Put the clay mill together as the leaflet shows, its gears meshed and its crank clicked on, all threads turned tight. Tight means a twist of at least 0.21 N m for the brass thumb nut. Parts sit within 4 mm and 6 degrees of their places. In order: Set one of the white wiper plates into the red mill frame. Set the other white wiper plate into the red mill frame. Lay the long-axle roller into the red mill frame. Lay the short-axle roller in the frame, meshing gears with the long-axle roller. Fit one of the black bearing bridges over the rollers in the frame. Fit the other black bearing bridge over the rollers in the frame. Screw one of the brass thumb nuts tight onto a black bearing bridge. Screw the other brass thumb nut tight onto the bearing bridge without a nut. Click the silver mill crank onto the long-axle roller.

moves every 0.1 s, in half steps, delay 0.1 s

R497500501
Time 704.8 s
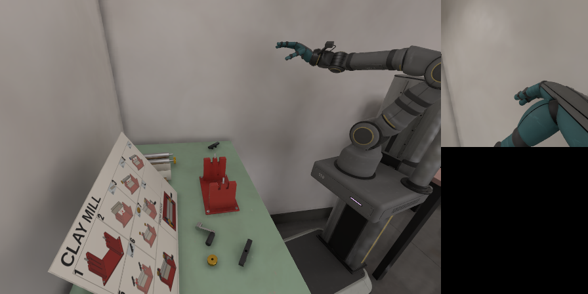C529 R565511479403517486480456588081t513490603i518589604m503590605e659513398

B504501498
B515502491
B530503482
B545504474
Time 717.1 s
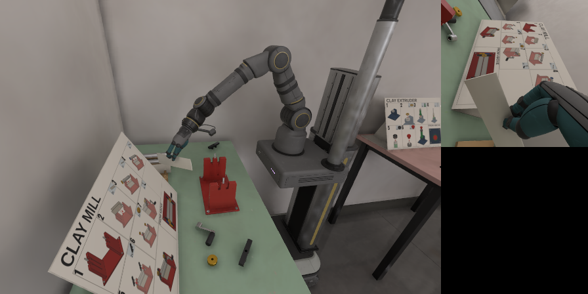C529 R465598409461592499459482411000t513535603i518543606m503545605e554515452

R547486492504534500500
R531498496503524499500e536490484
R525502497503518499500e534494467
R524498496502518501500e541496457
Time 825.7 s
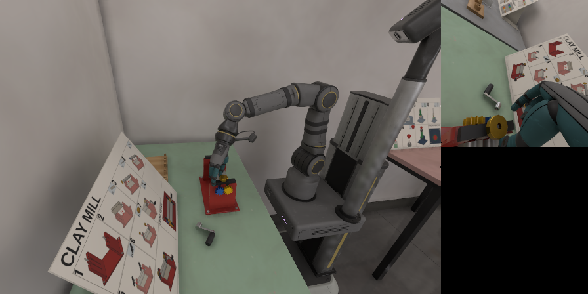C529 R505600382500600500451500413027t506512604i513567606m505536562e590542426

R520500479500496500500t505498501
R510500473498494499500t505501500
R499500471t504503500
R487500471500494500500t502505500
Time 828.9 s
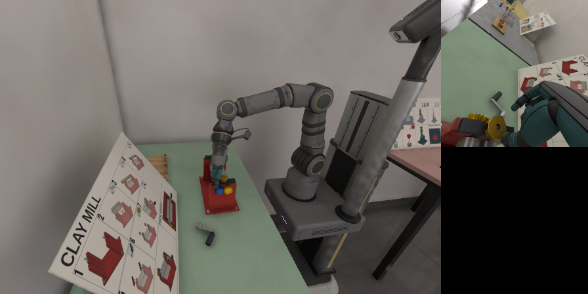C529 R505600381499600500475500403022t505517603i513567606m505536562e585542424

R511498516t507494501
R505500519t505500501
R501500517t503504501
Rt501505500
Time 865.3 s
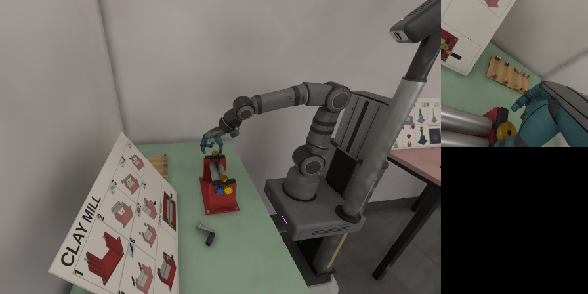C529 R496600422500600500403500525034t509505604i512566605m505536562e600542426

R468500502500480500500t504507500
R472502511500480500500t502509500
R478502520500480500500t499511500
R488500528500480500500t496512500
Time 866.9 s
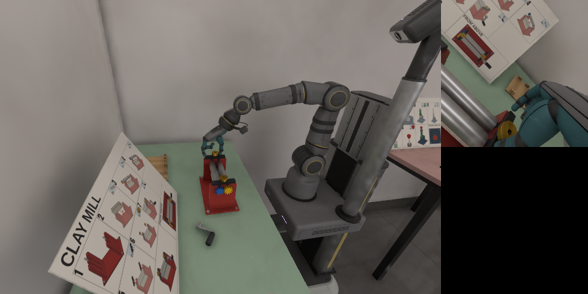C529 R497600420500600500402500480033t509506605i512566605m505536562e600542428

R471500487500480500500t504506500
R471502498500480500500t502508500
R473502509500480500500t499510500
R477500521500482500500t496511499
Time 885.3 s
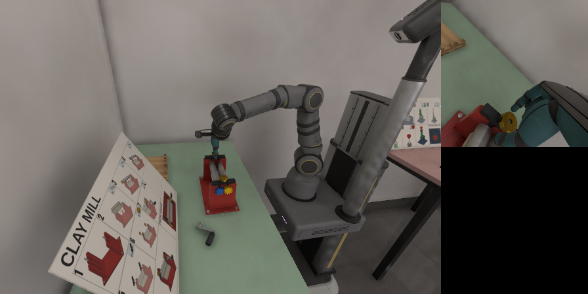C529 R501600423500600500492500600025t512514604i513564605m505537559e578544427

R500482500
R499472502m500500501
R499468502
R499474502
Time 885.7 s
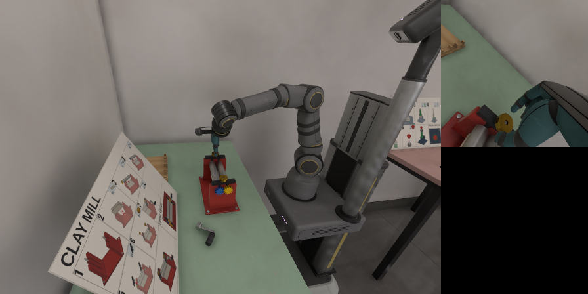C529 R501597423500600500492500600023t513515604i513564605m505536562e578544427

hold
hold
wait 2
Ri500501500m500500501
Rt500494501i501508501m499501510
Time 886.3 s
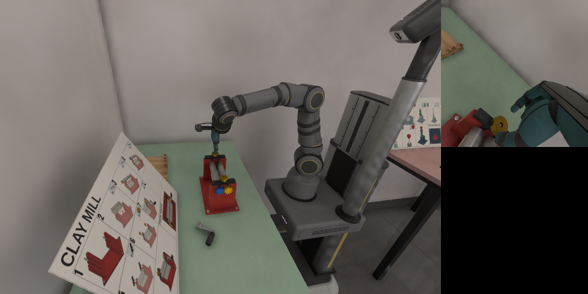C529 R501595423500600500492500600023t513515604i513564605m505536562e578544426

Rt500485501i503517501m499512529
Rt500478500i504521500m498531540
Rt500480498i502516498m499549532
Ri503510498m499539516
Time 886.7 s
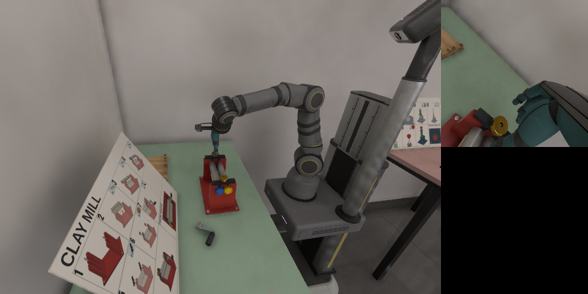C529 R501595423500600500492500600057t512498605i516582606m504553597e578544426

Rm500524502
Rm500512499
hold
Rm500504500
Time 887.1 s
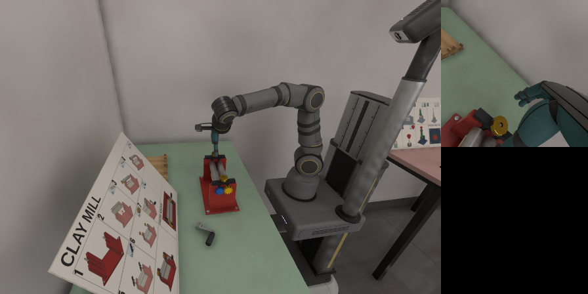C529 R501595423500600500492500600081t512490603i518589604m503588605e578544426

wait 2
R500498500498498499500t500502501m500499500
R499484497498492499500t500511501i500494501m500493500
R500468493500482500500t500517501i500489501m500488500
R501458484500466500500i500488500m500487500
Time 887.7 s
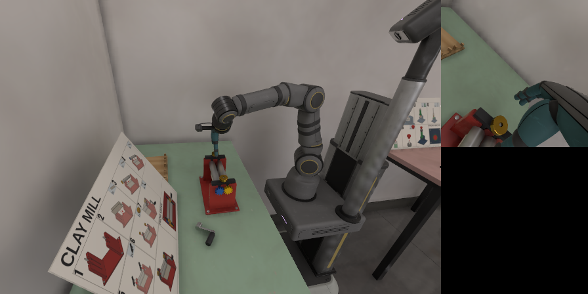C529 R501594423500600500490500600081t512492604i518588605m503588605e579544426

R502460478500452500500t500511500i500489500m500487500
R503464472498440499500t500511500i500488500m500488500
R503470469498432499500t500508500i500487500m500488500
R504474467498428499500t500506500i500488500m500489500
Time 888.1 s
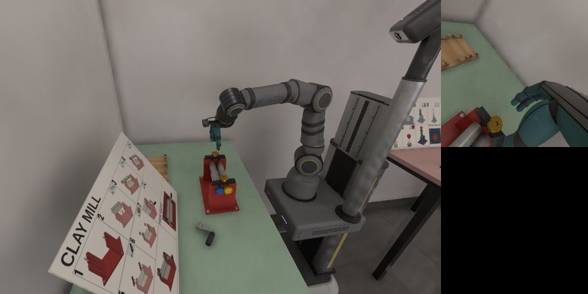C529 R501588419500600500467500594051t512509605i518572605m503572605e585542425

R504480467500428500500t500504500i500495500m500495500
R504484467500428500500i500496500m500496500
R502486466498428499500t500503500
R502488466498426499500t501503500i500496500
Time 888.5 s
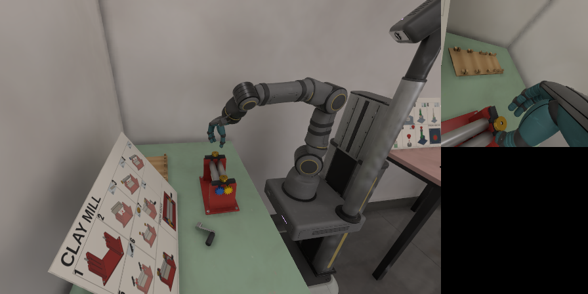C529 R502584414501600500432501573034t512516605i518562605m503563605e596542422

R504490467497426501500t501515497i499490498m500495499
R504492467497426501500t500503500i500498500m500499500
R504494467497428501500t500498500i500503500
R502496466498428499500
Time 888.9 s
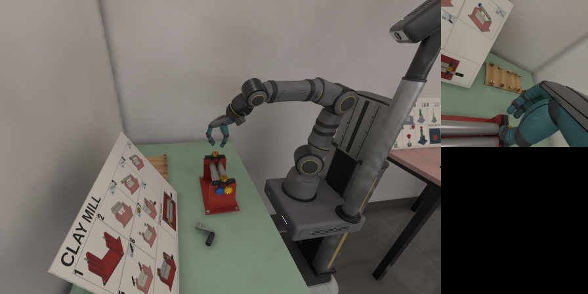C529 R503582408501600500407501538020t513525603i517555604m503559605e603542421

R504498467498426499500
R504500467498426499500
R504500467498426499500
R502502466497426501500
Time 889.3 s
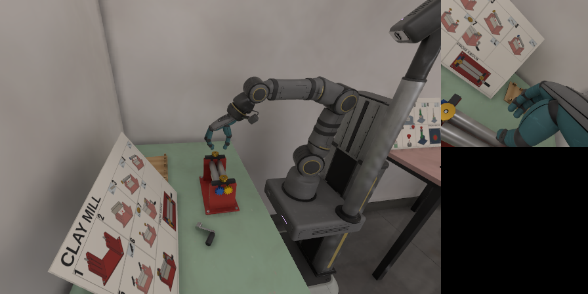C529 R504582402502600500400502496030t513518604i518560605m503560605e605542424

R502502466497426501500
R502504466496426500500
R504506467497428498500
R502506466498428499500
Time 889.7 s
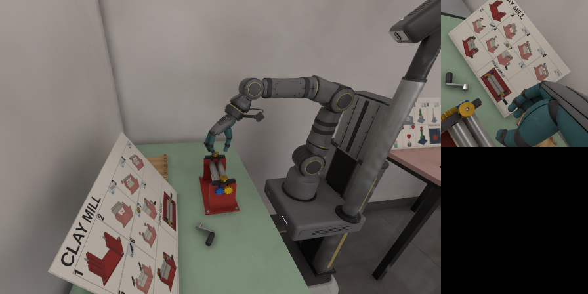C529 R504582397502600499409501459030t513518604i518561605m503560605e602542426

R504508467498426499500
R502510466497426501500
R503512469496426500500
R502514466496426500500
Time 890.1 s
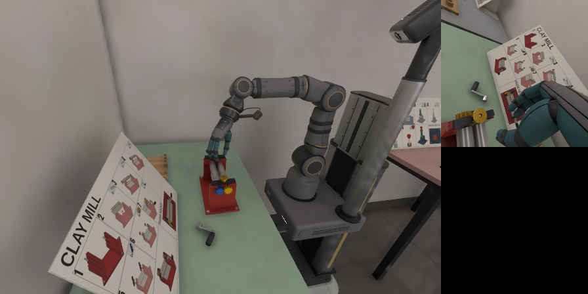C529 R505583390503600499438501422030t513518604i518561605m503560605e594541427

R504514467496426500500
R502516466497428501500
R504518467497428501500
R504520467496428500500
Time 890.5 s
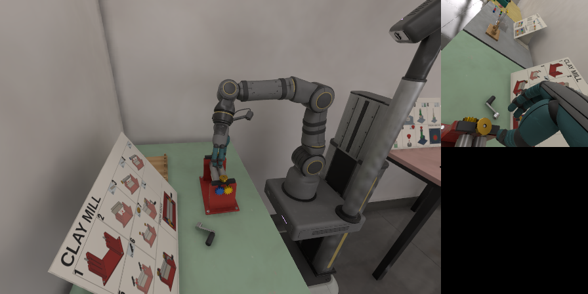C529 R506586384503600499476500403030t513518604i518561605m503560605e584542425

R504522467496426500500
R502524466496426500500
R503526464497428501500
R505530465497428501500
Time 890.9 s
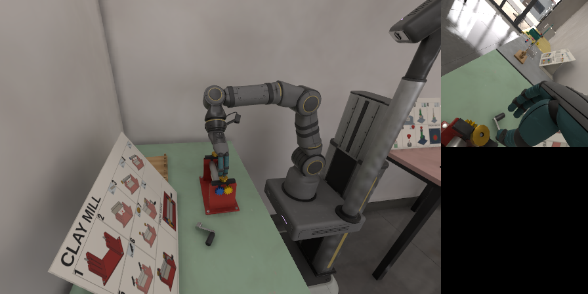C529 R506589379504600498513498401030t513518604i518561605m503560605e573546423

R504534467497428501500
R504540467497428498500
R502546466497428498500
R505554465496428500500
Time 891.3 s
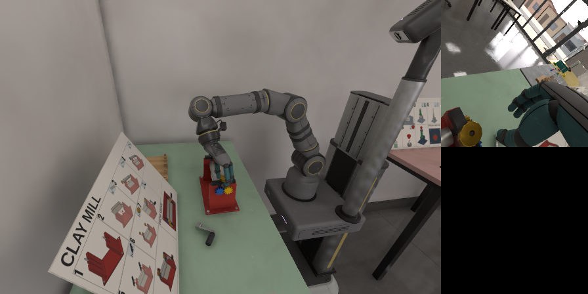C529 R507595373504600498558496418030t513518604i518561605m503560605e561552419

R505564465496428500500
R506580468496432500500
R503594472497440501500
R503592480497458501500
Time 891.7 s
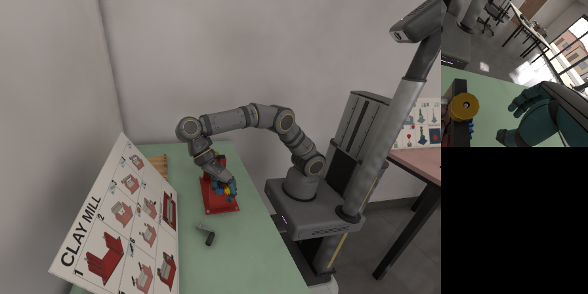C529 R508605367505600498586494449030t513518604i518561605m503560605e551561413

R502580489499474502500
R501550498
hold
hold
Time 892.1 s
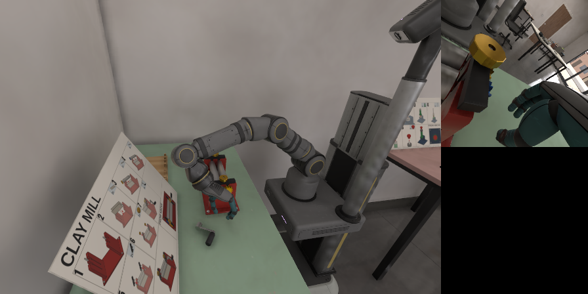C529 R508619364505600498594494468030t513518604i518561605m503560605e547566409

hold
hold
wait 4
B503503500
B512512500
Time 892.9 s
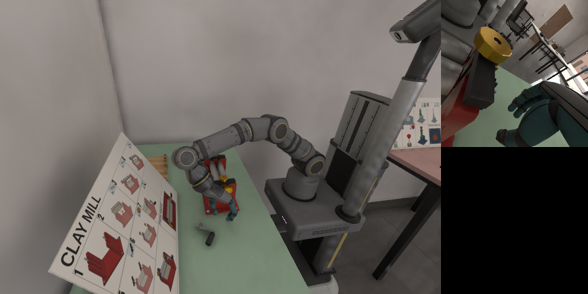C529 R508620364505600498594495468030t513518604i518561605m503560605e547566409

B522523500
B529530500
B526527500
B517517500
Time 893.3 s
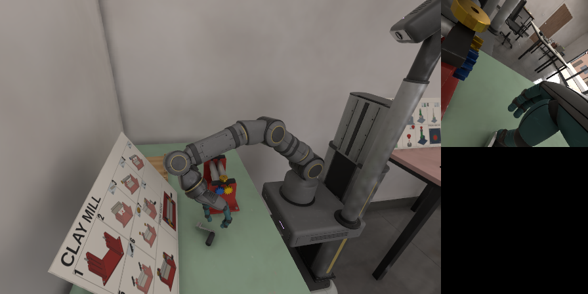C529 R503620355505600498594495468030t513518604i518561605m503560605e542566400

hold
hold
hold
hold
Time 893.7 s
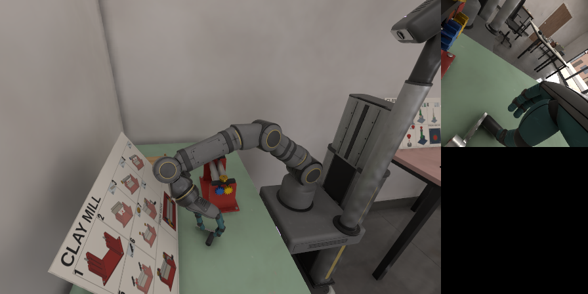C529 R499620351505600498594495468030t513518604i518561605m503560605e538566395

hold
hold
R500510500
R500524500
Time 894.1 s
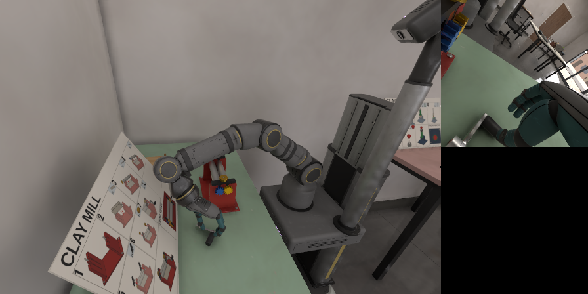C529 R499620350505600498594495468030t513518604i518561605m503560605e539566395

R501540498500502500500
R502546501
R502544501
R501536503
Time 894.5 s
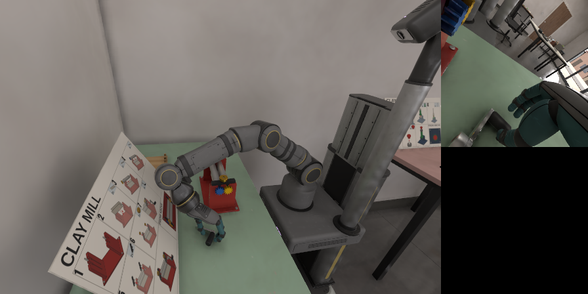C529 R500626350505600498594495467030t513518604i518561605m503560605e538567395

R500522500
hold
hold
hold
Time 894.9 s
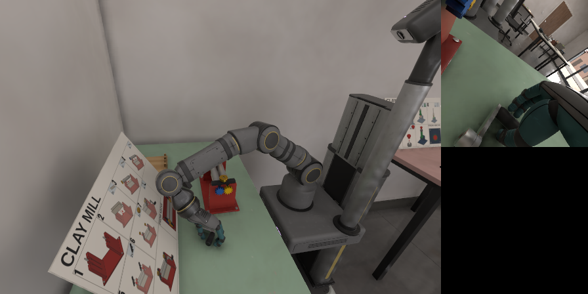C529 R500630350505600498594495467030t513518604i518561605m503560605e537568395

Rt500502500i500498500m500498500
Rt500505500i500496500m500496500
Rm500496500
Rt500504500i500496500m500496500
Rt500504500i500496500m500496500
Ri500496500m500496500
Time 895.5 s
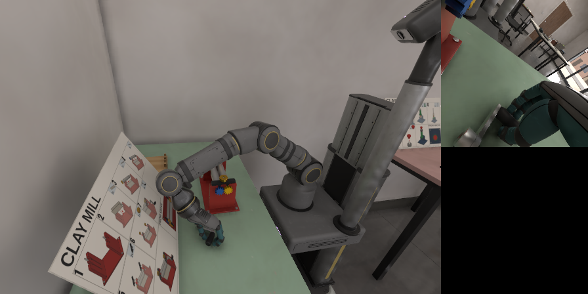C529 R500630350505600498594495467022t513522604i518557605m503557605e537568395

Rt500503500i500496500m500495500
Rt500503500i500496500m500500501
Rt500499500i500495500m500501500
Rt500505499i500497499m500498499
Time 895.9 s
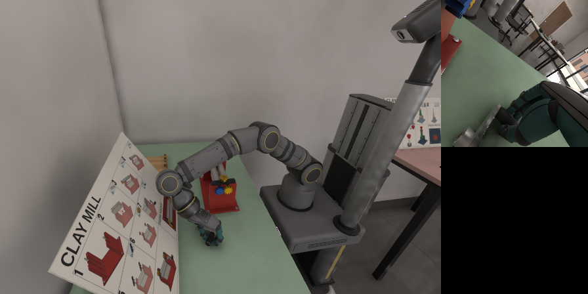C529 R500630350505600498594495467016t513524605i518553605m503553606e537568395

R499500502t501511497i500494498m500495498
Rt501517494i499492496m500494497
R499496502m500495498
R501474503t501516495i499490497m500494498
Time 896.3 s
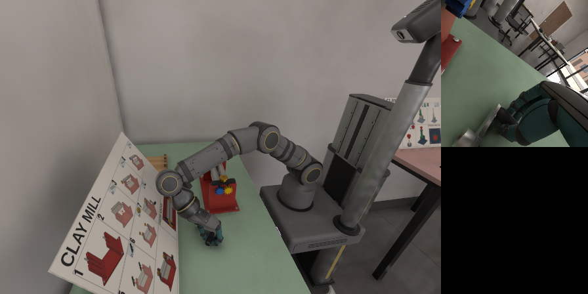C529 R500630350505600498594495467014t513525604i518552605m503552605e537568395

R499446506500504500500
R498408518500514500500
R496382533501526503500
R495368551501540503500
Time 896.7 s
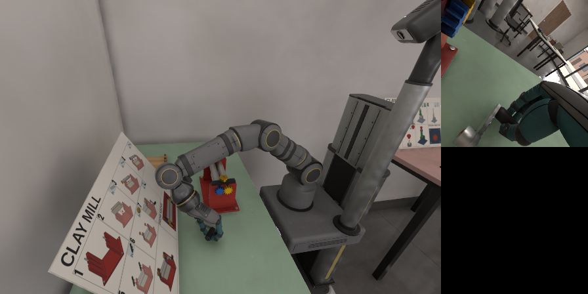C529 R499624351505600498593495465013t513526604i517552605m503552605e539566396

R492370566501552503500
R490382576501562503500
R491394584501568503500
R490408585501570503500
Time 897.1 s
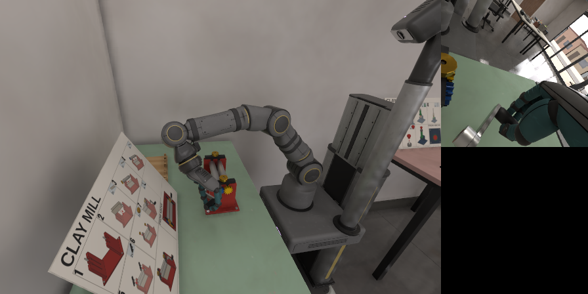C529 R498602360502600498581497441013t513526604i517552605m503552605e547556404

R489418587501572503500
R489430587500570504500
R490436588500572504500
R491444586498570503500
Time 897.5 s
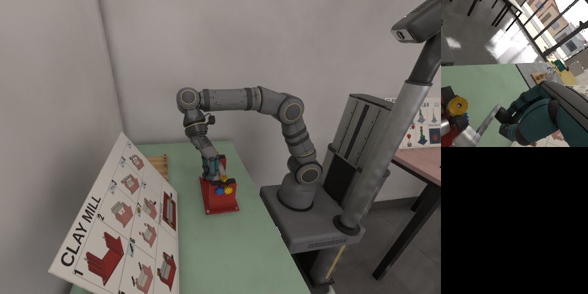C529 R497587375499600497550498413013t513526604i517552605m503552605e558548411

R491450586498570503500
R490456585498570503500
R489462587498570503500
R489466587495572504500
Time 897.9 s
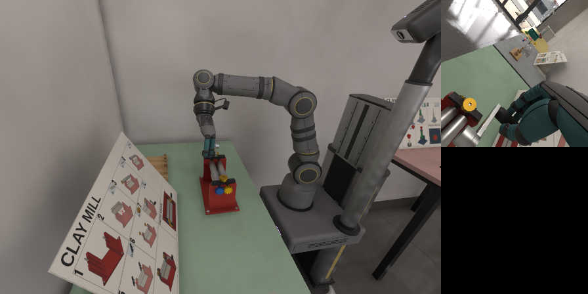C529 R495579389495600497511498401013t513526604i517552605m503552605e568544414

R489474587495572504500
R490480585495572504500
R490486585495570504500
R490492585492570505500
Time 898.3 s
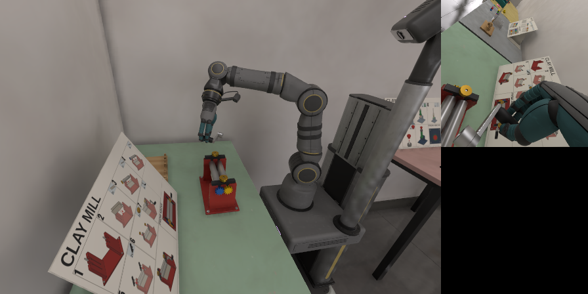C529 R493574404492600497469495405013t513526604i517552605m503552605e577542415

R490498585492570505500
R490508585492570505500
R490520585493570503500
R490536585491570504500
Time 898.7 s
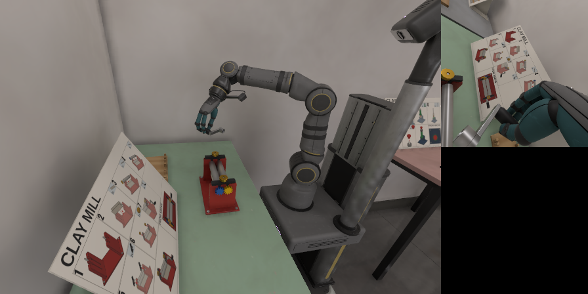C529 R492573418488599497434490426013t513526604i517552605m503552605e584541415

R488554584491570504500
R488578580491566504500
R491600572492560502500
R494620555494546501500t500515495i500490496
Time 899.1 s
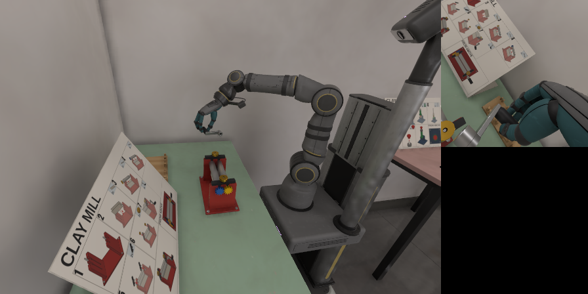C529 R490579431485599496412485454013t513526604i517552605m503552605e589541414

R496630537496532502500
R497618520499518502500
R498592508
R500554504
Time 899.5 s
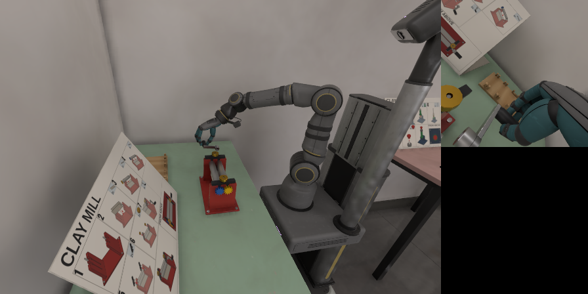C529 R489602440483598496404482480013t513526604i518551605m503552605e589541415

hold
hold
hold
R498500499
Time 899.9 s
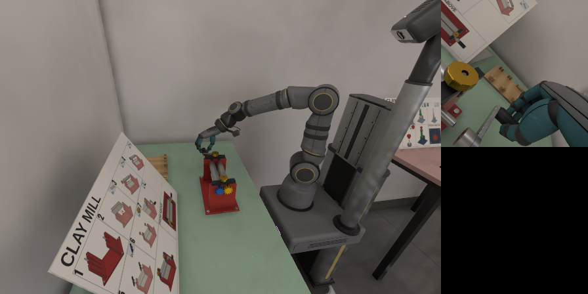C529 R489608441483598497403482482013t513526604i518551605m503552605e587541415

hold
hold
R498500499498500499500
R497500498
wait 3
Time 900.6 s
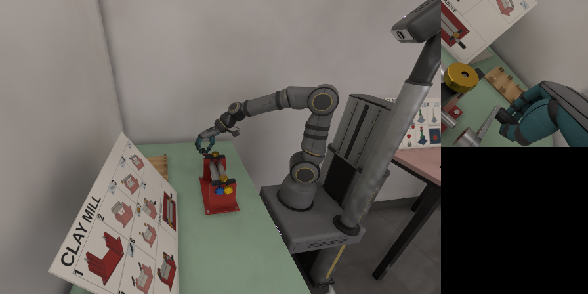C529 R489609440483598496403483482013t513526604i518551605m503552605e587541415

R499500494498500499500
R498500492496500500500
R497500489
R498498492
R500498493
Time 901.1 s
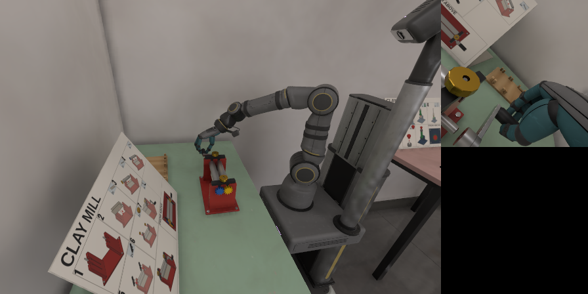C529 R488609439483598495403482482013t513526604i518551605m503552605e587541415

hold
R501500494
R500500493
R502500489
